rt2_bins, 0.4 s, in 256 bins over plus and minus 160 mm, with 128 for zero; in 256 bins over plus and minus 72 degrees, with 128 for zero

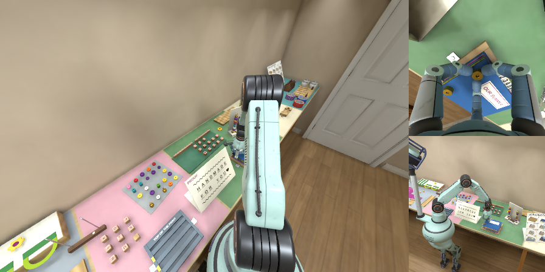R 274 -420 49, 0 -1 -100, 41 -91 1, 20, tips 0 -17 133, 16 9 133, -17 9 133. Base. Camera 28 149 741, 51 -54 -67, -73 -69 0

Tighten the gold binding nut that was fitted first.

0 128 128 128 128 128 127 251 128 132 125 121 124 124 135 124 124 128 128 128
